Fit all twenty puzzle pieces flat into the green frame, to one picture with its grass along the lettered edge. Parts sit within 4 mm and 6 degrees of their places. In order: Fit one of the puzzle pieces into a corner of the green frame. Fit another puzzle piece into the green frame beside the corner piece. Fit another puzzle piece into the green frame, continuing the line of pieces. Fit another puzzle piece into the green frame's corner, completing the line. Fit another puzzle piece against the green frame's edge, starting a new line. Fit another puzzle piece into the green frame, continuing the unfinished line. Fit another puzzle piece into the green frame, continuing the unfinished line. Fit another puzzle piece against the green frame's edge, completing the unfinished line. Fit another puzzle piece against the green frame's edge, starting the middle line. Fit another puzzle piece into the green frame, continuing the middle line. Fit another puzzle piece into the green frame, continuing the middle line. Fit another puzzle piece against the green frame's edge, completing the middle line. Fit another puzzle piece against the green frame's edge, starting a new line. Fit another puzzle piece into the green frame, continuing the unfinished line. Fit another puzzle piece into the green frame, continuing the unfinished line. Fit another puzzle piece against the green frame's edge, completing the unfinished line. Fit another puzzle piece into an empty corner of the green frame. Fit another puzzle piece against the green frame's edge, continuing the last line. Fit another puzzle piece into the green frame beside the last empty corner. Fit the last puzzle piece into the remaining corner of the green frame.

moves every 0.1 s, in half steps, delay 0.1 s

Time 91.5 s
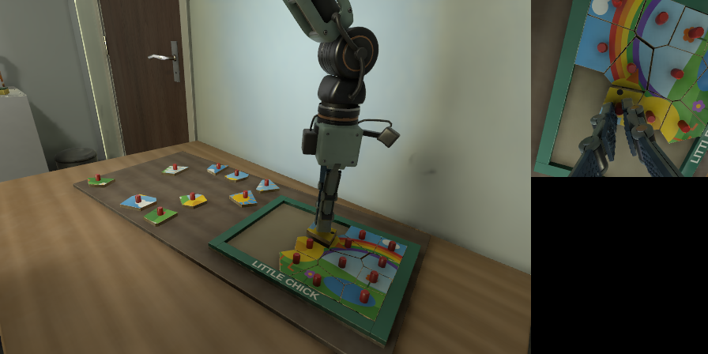C524 R533570359500600500497500400011e471440341

R499512498
R500512497
R501512494
hold
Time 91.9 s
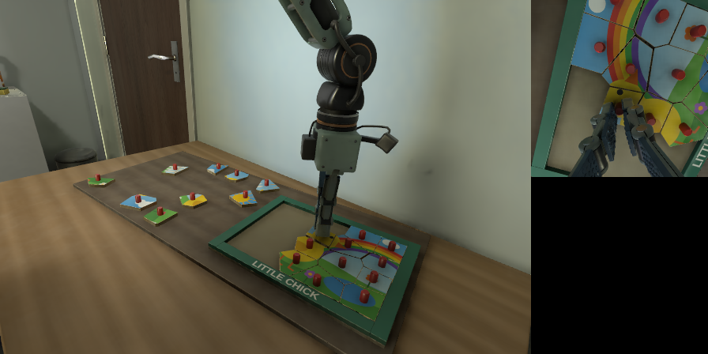C524 R533573358500600500497500400011e472441341

hold
hold
R500502500501500502517
hold
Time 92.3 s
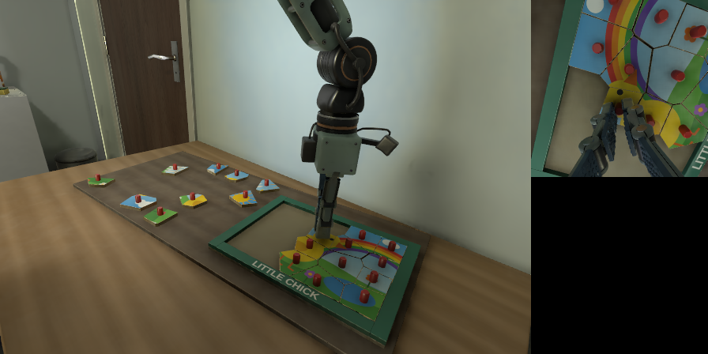C524 R533573358500600501497501400013e472441341

hold
hold
hold
hold
R500488500
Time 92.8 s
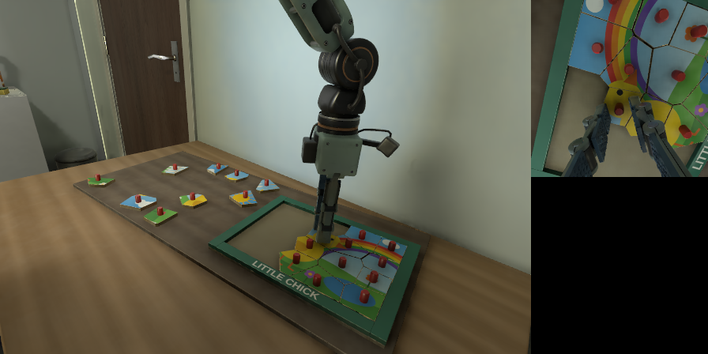C524 R533573358499600501497501400028e473441341

R500470500
R491466504499502498500
R470480509499504498500
R440494519500508500500
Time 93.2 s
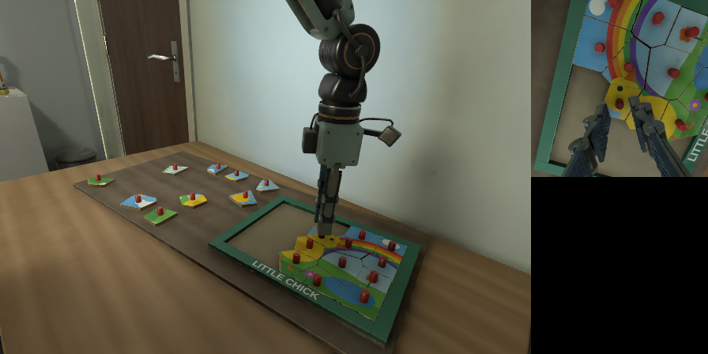C524 R531568359500600501496501400028e469436341

R408496529500514500500
R387496534500516500500
R381496536498516501500
R381496536500518503500
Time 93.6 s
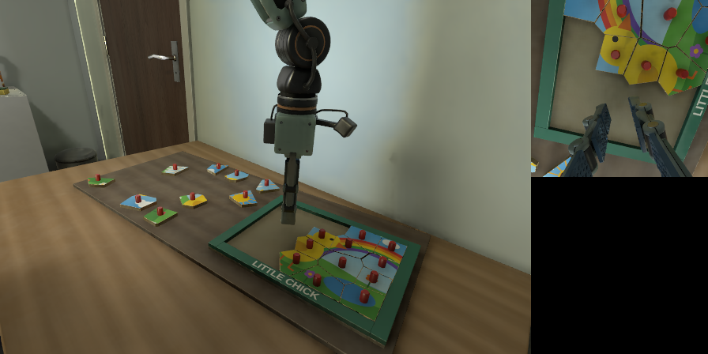C524 R511567365501600501486501401028e456428346

R382496538500518503500
R384498536500516503500
R381500536498516501500
R379502537500516500500
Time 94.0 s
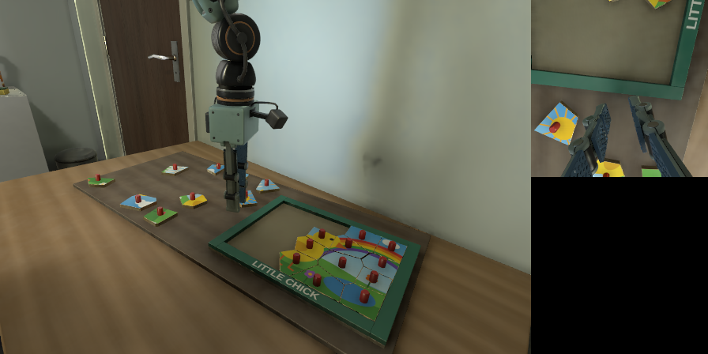C524 R486566373500600501473501404028e441422351

R382502538501516502500
R384502536500516503500
R384504536500516503500
R385506535500516500500
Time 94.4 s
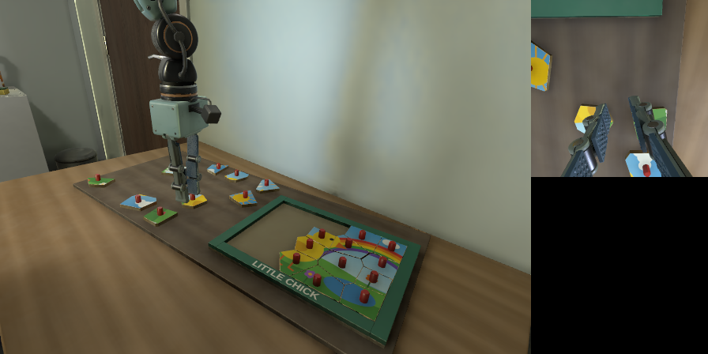C524 R460567381500600500462500408028e424419356

R390506535500516500500e414502514
R409508528501514502500e432506512
R435514519500510503500e459510512
R467514509e483510510
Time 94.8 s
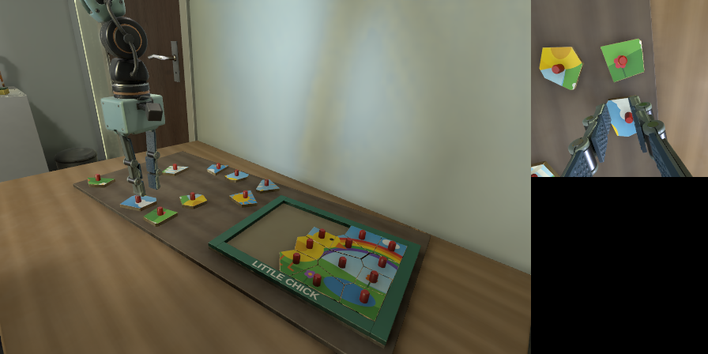C524 R438568387500600500451501413028e409420359

R488508504
hold
hold
hold
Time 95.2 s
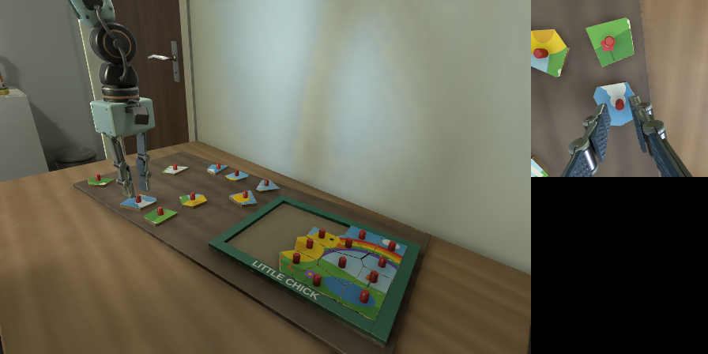C524 R435570388500600500451500413028e408421359

hold
R500510500
R500520500502500499500
R500522500
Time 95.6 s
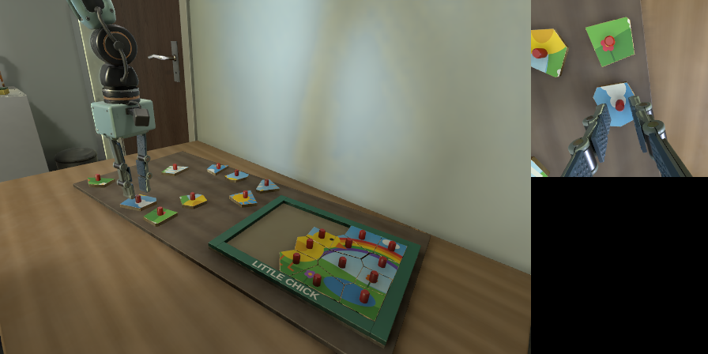C524 R435571388500600500451500413028e409421360

R500516500
R500508500
R500504500500500500472
hold
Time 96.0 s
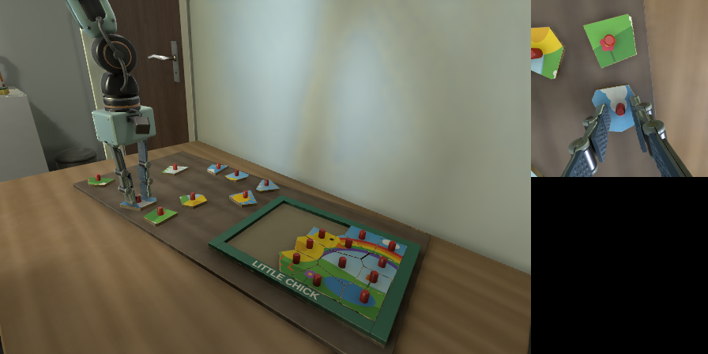C524 R435574388500600501451501413028e410424361

hold
hold
hold
hold
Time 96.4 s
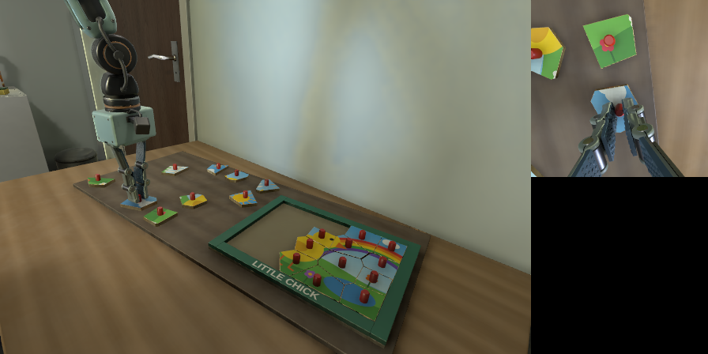C524 R435574388500600501451501413011e410424362

R500496500
R500476500
R502456499500498500500
R519454496500486500500
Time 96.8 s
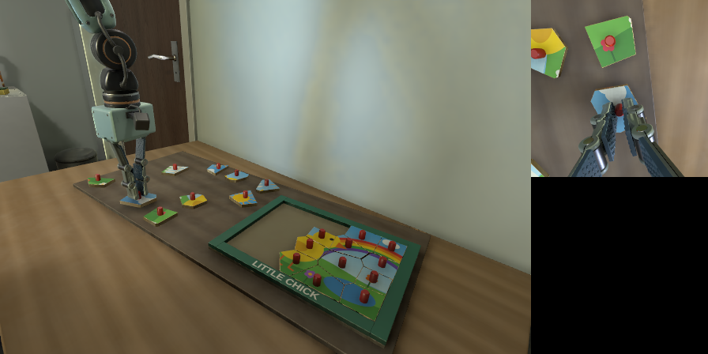C524 R435569388500600501451501413011e409420359

R541462493500468500500
R574478487498444501500
R599490481498426501500
R612496481500418500500
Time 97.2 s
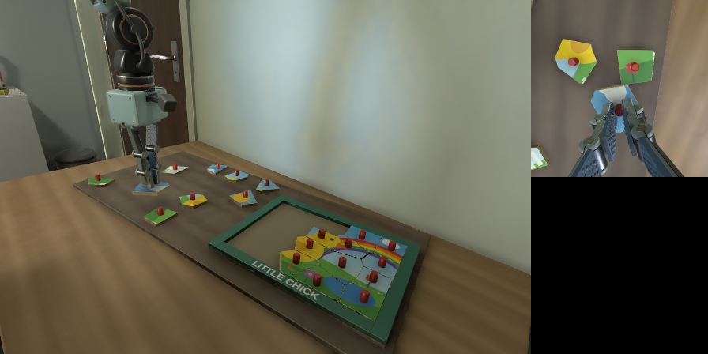C524 R450564385499600500488500401011e420417354

R611496480502416499500
R613496479500412497500
R611496480500416497500
R613498479500416497500
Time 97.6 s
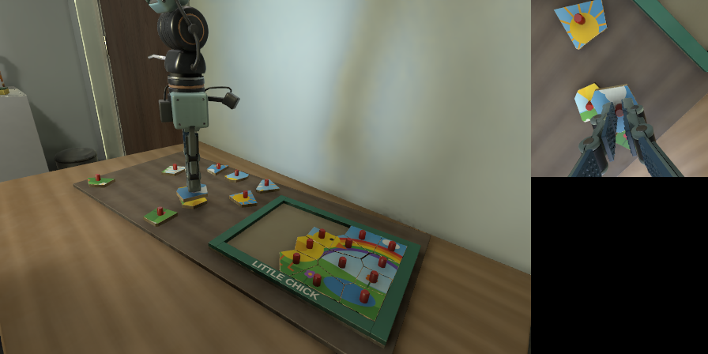C524 R475563381500600501550501413011e440418348

R613500479500414500500
R611500480500414500500
R611502480500416497500
R611502480500416497500
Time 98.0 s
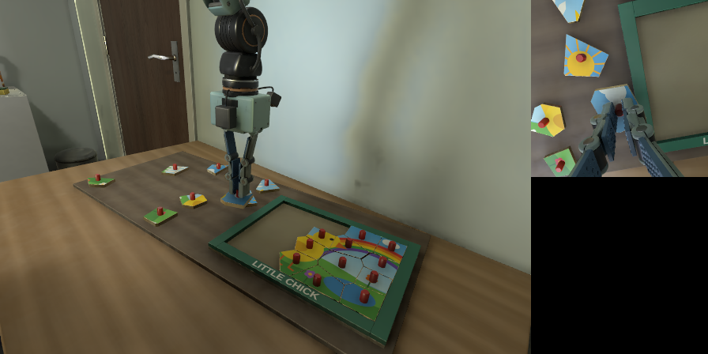C524 R499563377499600501592501461011e459424340

R609502481502416499500
R611504480502414499500
R610504478500416497500
R606504481500418497500
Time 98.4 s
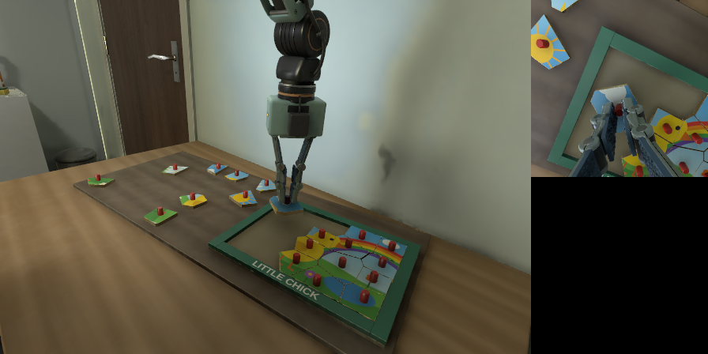C524 R520564373499600501599501516011e471431332

R600506482500422497500
R574510487502442499500
R546514492502464499500
R520522498500482497500
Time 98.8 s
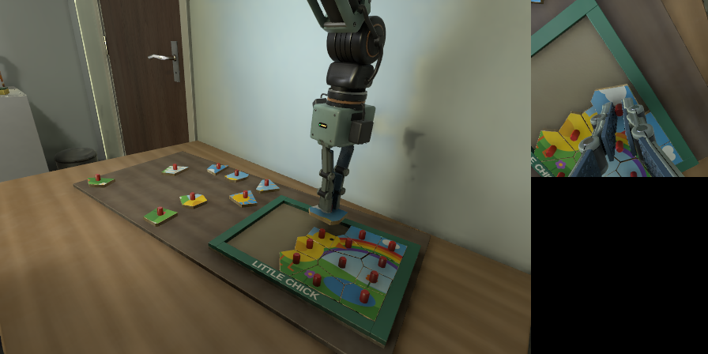C524 R539565369499600501579500561011e483443325

R506528501
R501518502
R500506500
hold
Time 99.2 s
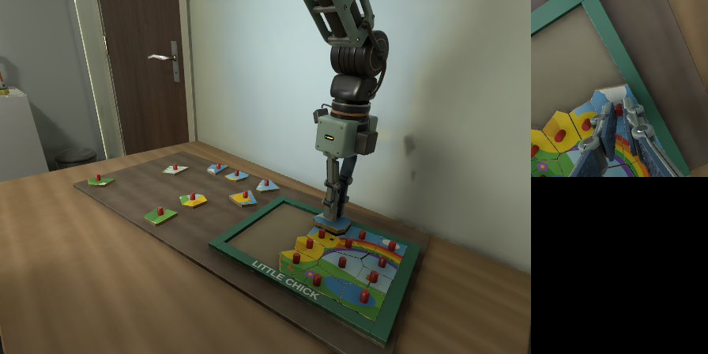C524 R541570369500600501576499565011e485447325

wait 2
R498502501
R498504501
R498510501
R500512500
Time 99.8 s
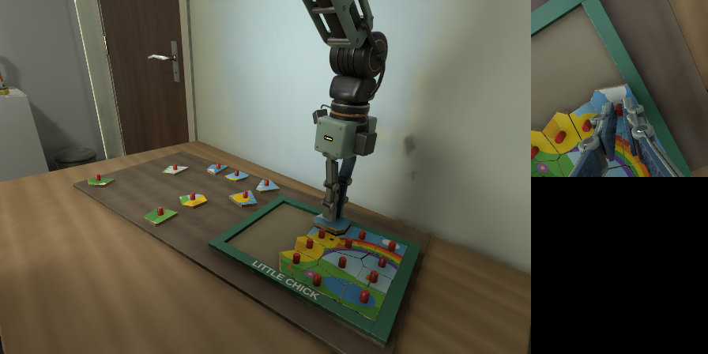C524 R540571369500600501576499565011e485448325

R502512499
R502512499500498500500
hold
hold
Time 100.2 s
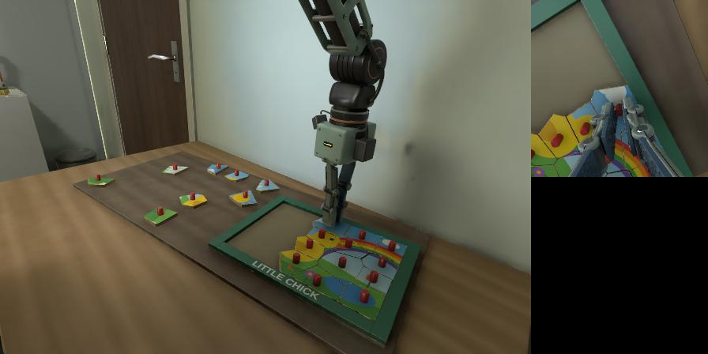C524 R541573369500600501576500565011e486449325

hold
R500500500500500500517
hold
hold
hold
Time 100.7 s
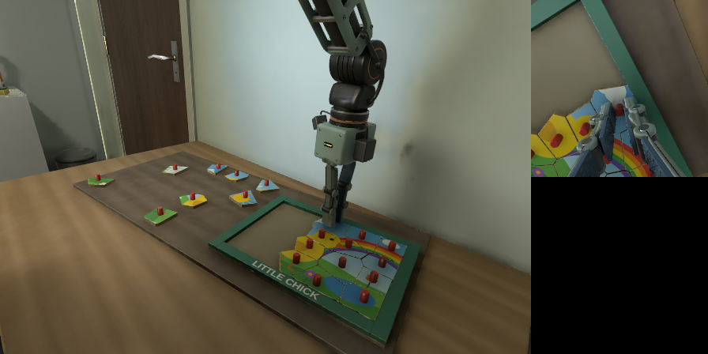C524 R541573369500600501576500565019e486449325

hold
hold
R500490500
R501470502
R489464505
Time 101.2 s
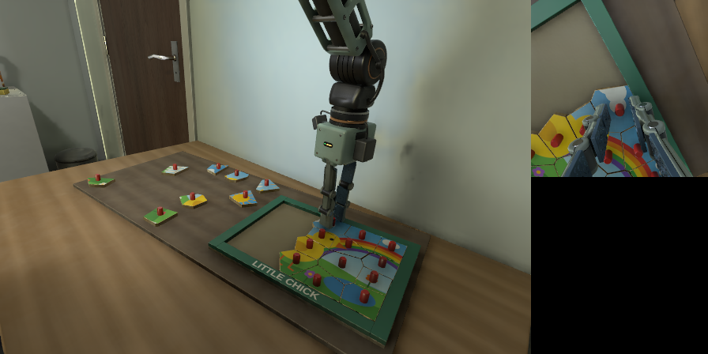C524 R541572369500600501576500565028e485449325

R468480510500498500500
R436496521500496500500
R404498531500492500500
R382494538498492501500
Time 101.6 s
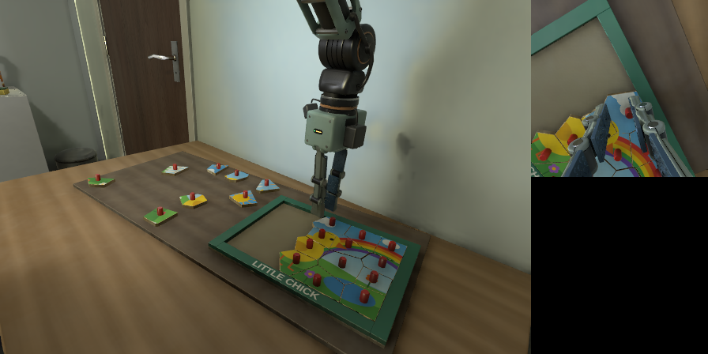C524 R531567373500600501574499567028e480439327

R377494538498492501500
R376496539501492502500e446456538
R379498537501492502500e446462538
R377498538498492501500e446468538
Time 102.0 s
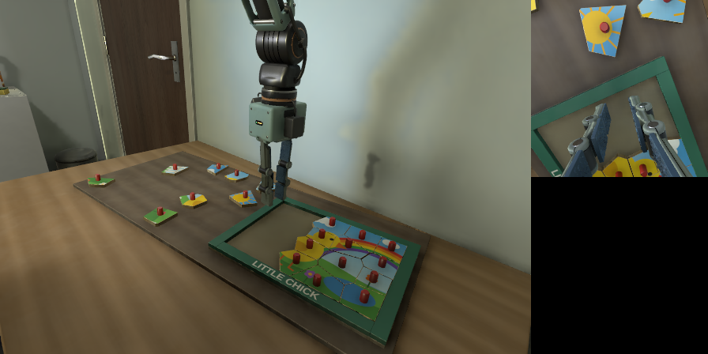C524 R504566381500600501570499571028e468429335

R379498540498490501500e447476536
R379498540500490503500e443478538
R379500537500492503500e443482538
R380500539500492500500e441486537
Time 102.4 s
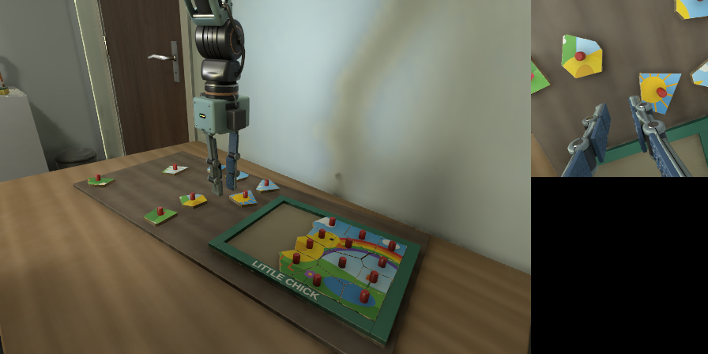C524 R481566388500600501565500576028e458425341

R379500540500492500500
R377500538498492501500
R380502539500492503500
R376502539501490502500
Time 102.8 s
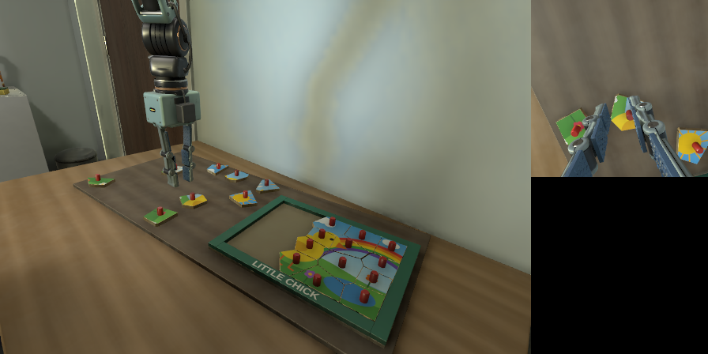C524 R454566396500600500561500579028e444422349

R376502539500490500500
R379502540500492500500
R379504540501492502500
R382504538501492502500
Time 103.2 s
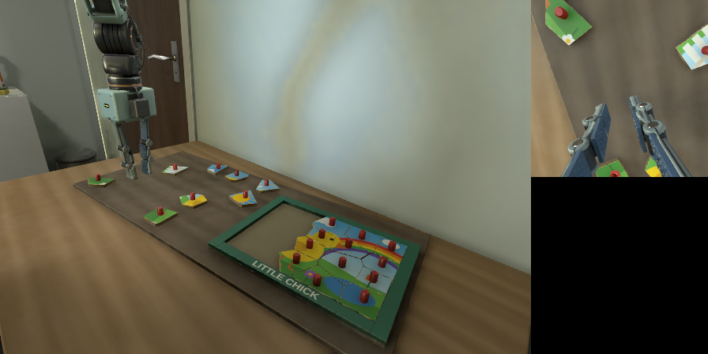C524 R424567406500600500555500584028e426423359

R385504535498492501500
R402506531500494500500
R435514522501496502500
R465514513501496502500
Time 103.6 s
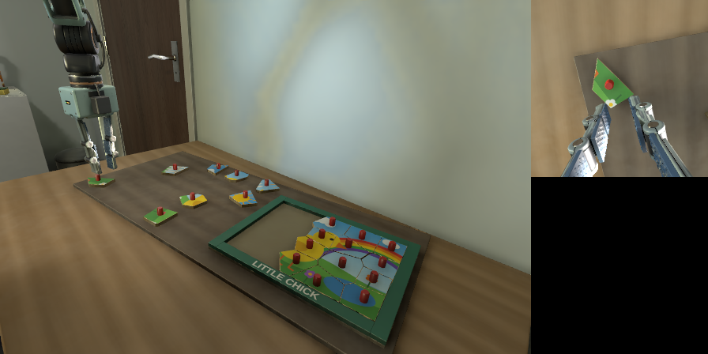C524 R403568412500600500551500586028e415426363

R488508504
hold
hold
hold
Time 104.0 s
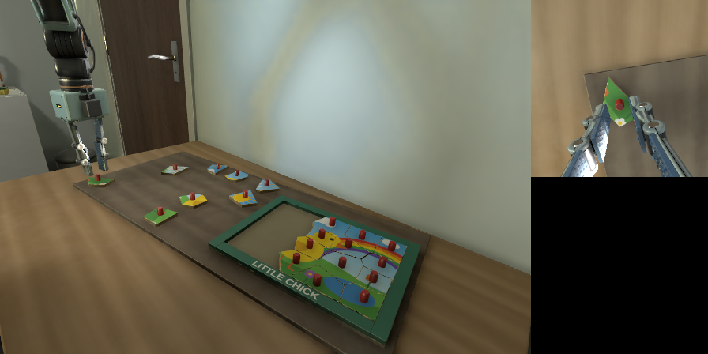C524 R398570414500600500549500587028e413428365

hold
hold
R501498502
hold
hold
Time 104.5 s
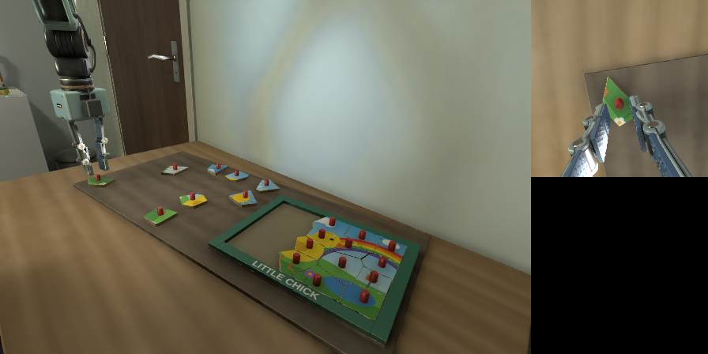C524 R399569414499600500549500587028e413428364

hold
R500512500
R500522500
R500522500
R500516500
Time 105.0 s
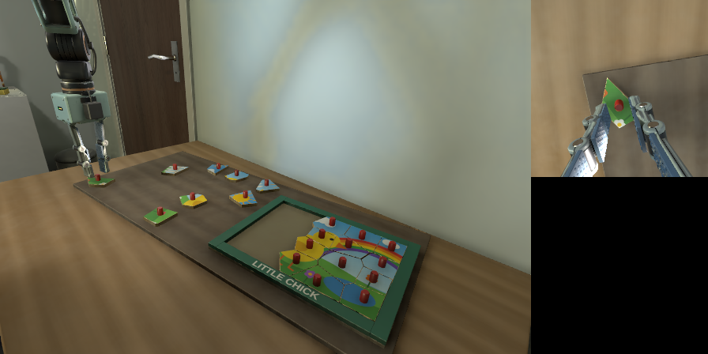C524 R399572414499600500549500587028e413430366

R499510498
R500504500499500498472
hold
hold
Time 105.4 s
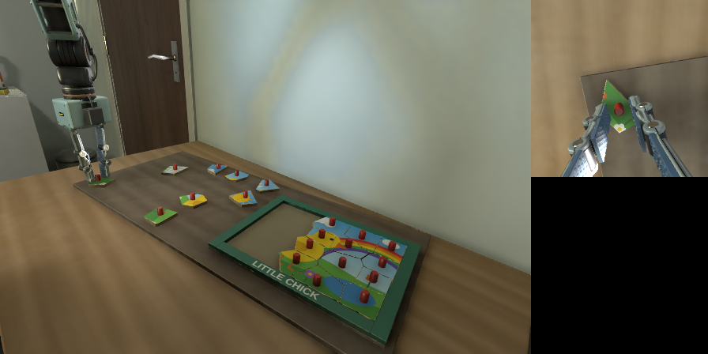C524 R399574414500600500549500587028e413431367

hold
hold
hold
R500496500
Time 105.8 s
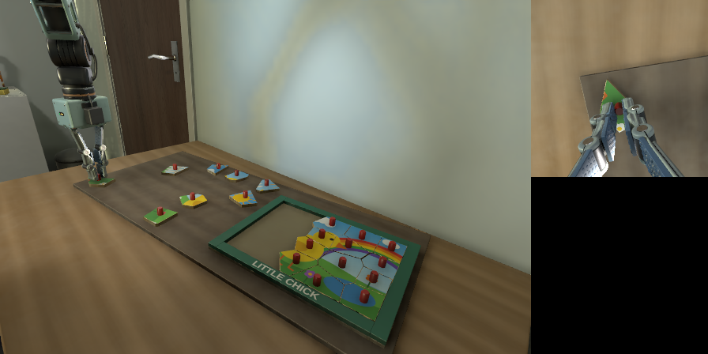C524 R399574414500600500549500587011e412431367

R500478500
R500458497500502500500
R515454490500516500500
R532462480500532500500
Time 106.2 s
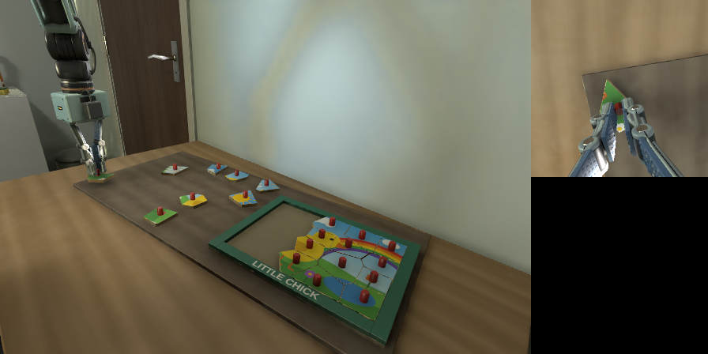C524 R399569414500600500550500587011e413428364

R556478465501554502500
R576490451500576500500
R585496444498584501500
R585496444498584501500
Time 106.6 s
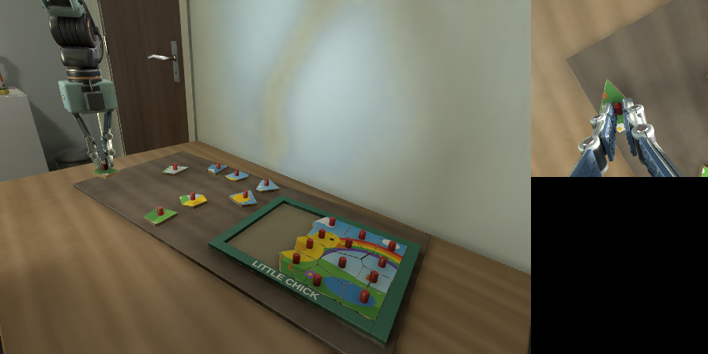C524 R412564405500600500584500555011e417419357

R585496444500584500500
R584498445499584498500
R588498444499586498500
R588498444500586500500
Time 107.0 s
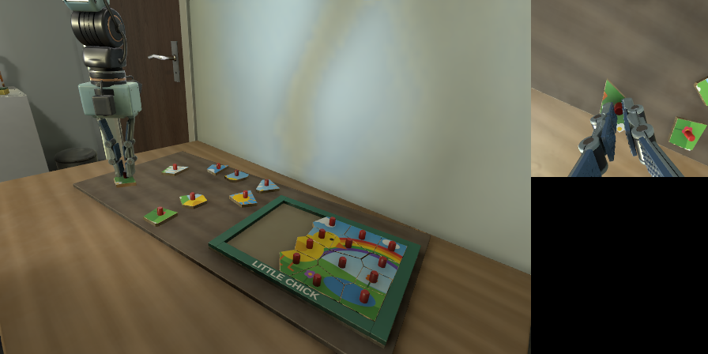C524 R431563393500600500600500493011e422415352

R584498445500584500500
R584500442498584501500e525494487
R585500444499584498500
R585500447499582498500
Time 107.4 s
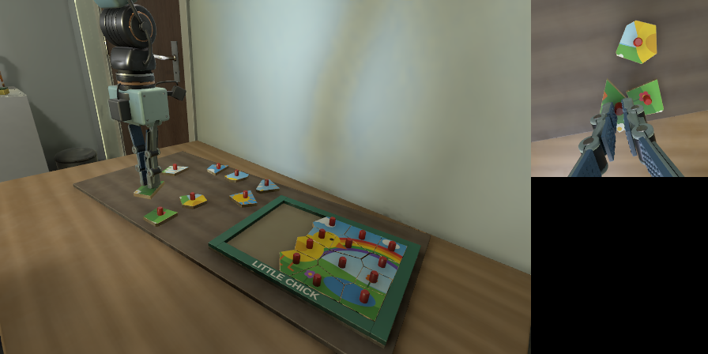C524 R449563381499600500576501435011e429414348

R585500444500584500500
R585500444500584500500
R585502444500584500500
R584502445499582498500
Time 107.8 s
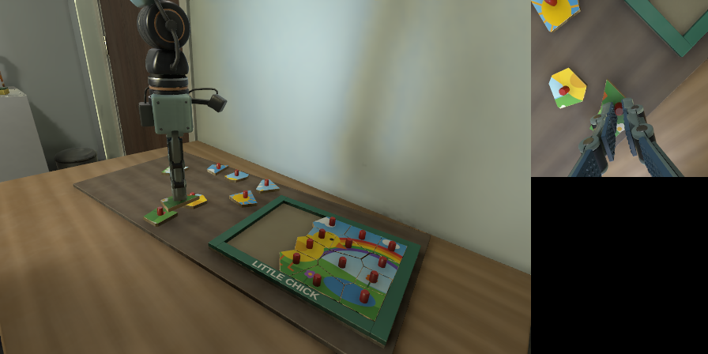C524 R468563369499600501521501402011e437414345

R585502444499584498500
R584502445500584500500
R584504445500582500500
R585504447500582500500
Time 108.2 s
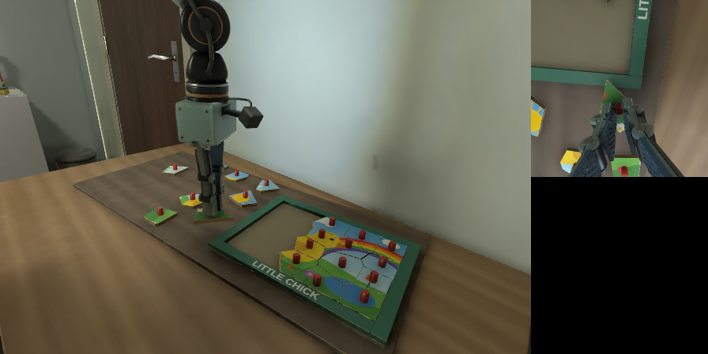C524 R487564357499600500458500409011e445418345

R580502447499580498500
R576504451499576498500
R556508465500556497500
R535516477500534497500
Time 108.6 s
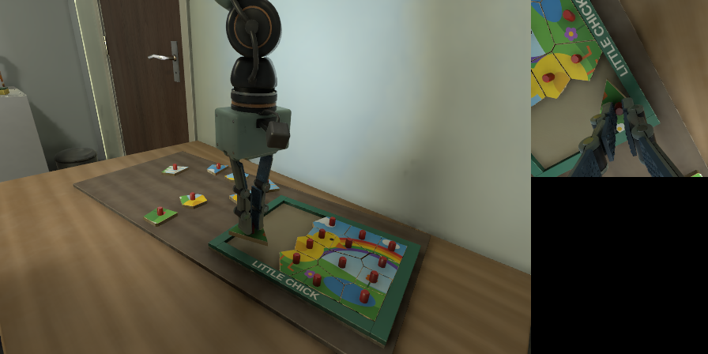C524 R502564347499600500418500443011e451423346

R516522488499514498500
R505526497500504500500
R500518500
hold
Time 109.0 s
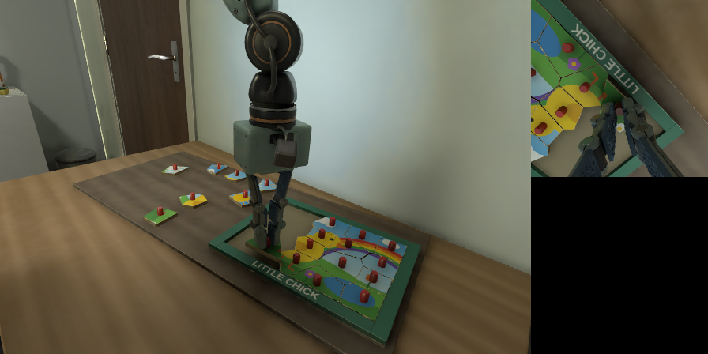C524 R507569344500600500410500456011e456428346

R498500501
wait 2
R500500500
hold
R498502501
R498504501
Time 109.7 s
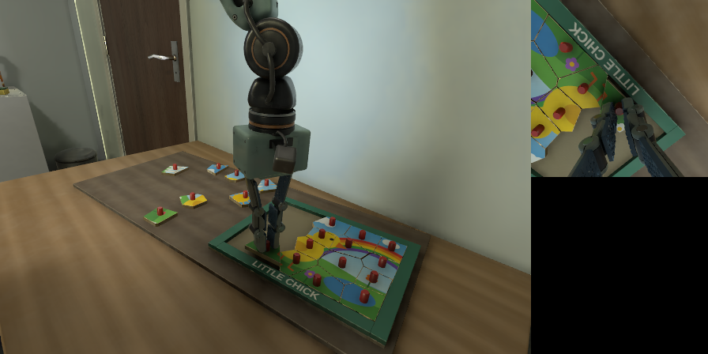C524 R507570344500600500410500456011e456428346

R498510501
R500514500
R502514496
R503510493
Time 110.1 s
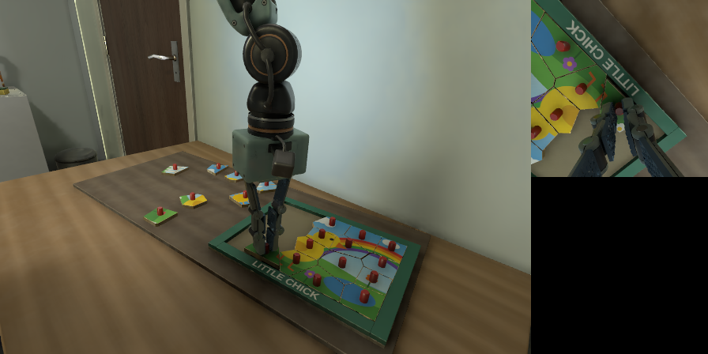C524 R507572344500600500410500456011e457429347

R502506496
hold
hold
R500502500500498500517
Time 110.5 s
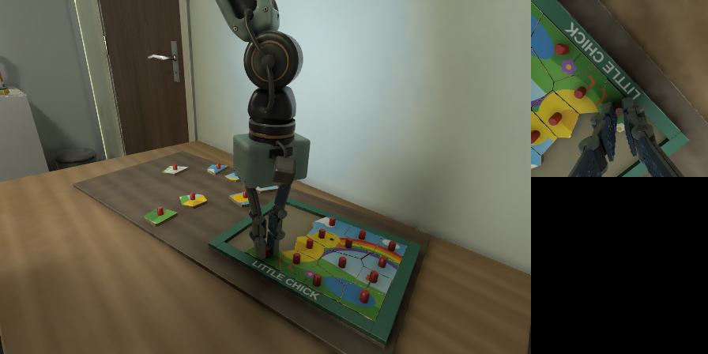C524 R507573343500600500410500456011e458430346

hold
R500502500500500500500
hold
R500488500
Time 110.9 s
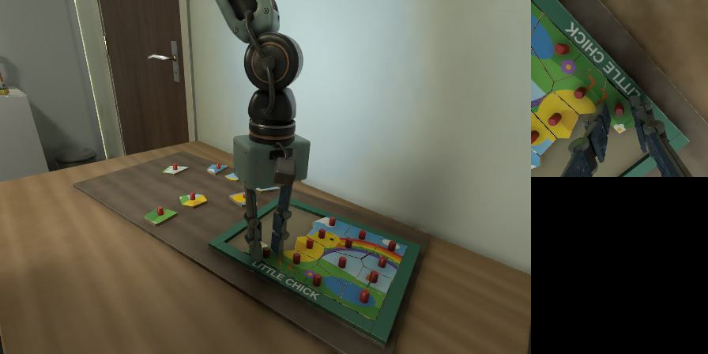C524 R507573343500600500410500456028e458430346

R501468502
R493464510500496500500
R477480526500486500500
R458494552500472500500
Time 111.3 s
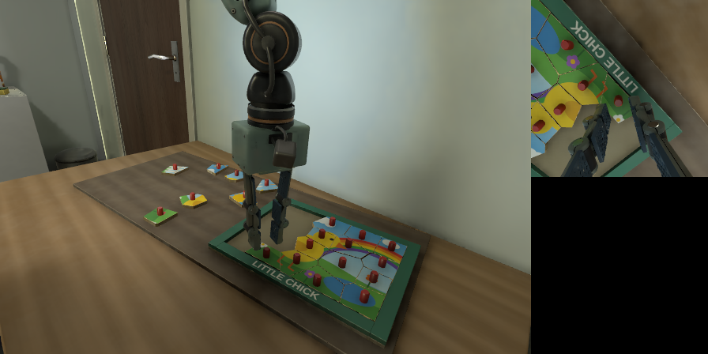C524 R505567346500600501413500452028e454426346

R435496578500456500500
R421494593500446500500
R414496600500442500500
R414498600500442500500
